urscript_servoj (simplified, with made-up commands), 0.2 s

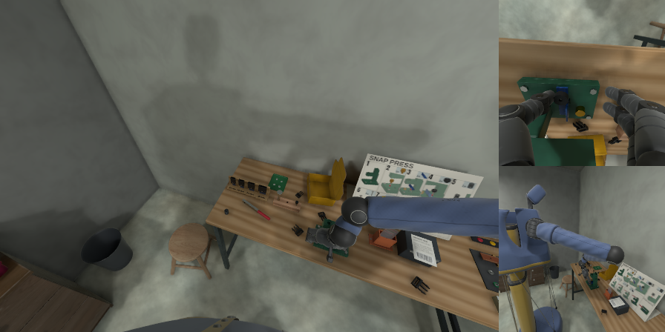R joints 75 48 -114 126 -60 -49 80, 561 -235 43, 34 -3 -94, 16 99 3, 86, tips 0 -58 177, 15 50 178, -15 50 178. Torso joints 863. Base. Camera 136 8 882, 70 15 -70, 20 -98 -1
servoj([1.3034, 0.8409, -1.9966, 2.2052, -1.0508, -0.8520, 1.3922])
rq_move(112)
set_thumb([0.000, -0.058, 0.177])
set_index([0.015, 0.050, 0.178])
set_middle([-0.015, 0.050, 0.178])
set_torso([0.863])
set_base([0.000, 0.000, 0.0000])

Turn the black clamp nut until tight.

servoj([1.2969, 0.8053, -1.9955, 2.2153, -1.0888, -0.8650, 1.4605])
rq_move(131)
set_thumb([0.000, -0.049, 0.177])
set_base([0.000, 0.000, -0.0004])
